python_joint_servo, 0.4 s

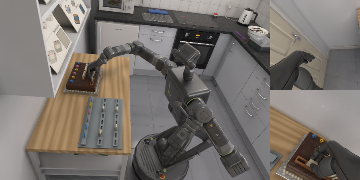R joints 103 64 -84 97 -112 69 -124, 588 -344 107, 8 15 -99, 96 -28 4, 3, tips 15 37 124, 24 55 125, 6 55 125, -10 43 56, -22 41 51. L joints 131 87 -72 120 85 -112 51, 343 432 259, 0 -1 -100, -91 -42 0, 96, tips 15 12 123, 21 -106 124, 4 -106 125, -13 -107 122, -28 -104 102. Torso joints 208. Base. Camera 726 831 999, -30 -71 -64, -95 28 12
right.servo_j([1.795, 1.111, -1.475, 1.697, -1.951, 1.198, -2.168])
right.gripper.move(0.003)
right.move_thumb(0.015, 0.037, 0.124)
right.move_index(0.024, 0.055, 0.125)
right.move_middle(0.006, 0.055, 0.125)
right.move_ring(-0.010, 0.043, 0.056)
right.move_little(-0.022, 0.041, 0.051)
left.servo_j([2.278, 1.514, -1.265, 2.087, 1.491, -1.952, 0.882])
left.gripper.move(0.096)
left.move_thumb(0.015, 0.012, 0.123)
left.move_index(0.021, -0.106, 0.124)
left.move_middle(0.004, -0.106, 0.125)
left.move_ring(-0.013, -0.107, 0.122)
left.move_little(-0.028, -0.104, 0.102)
torso.move(0.208)
base.move(0.000, 0.000, 0.000)

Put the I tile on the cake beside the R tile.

right.servo_j([1.787, 1.110, -1.477, 1.697, -1.956, 1.191, -2.164])
right.gripper.move(0.006)
right.move_thumb(0.015, 0.035, 0.124)
right.move_index(0.024, 0.057, 0.125)
right.move_middle(0.006, 0.057, 0.125)
right.move_ring(-0.011, 0.044, 0.055)
right.move_little(-0.022, 0.042, 0.051)
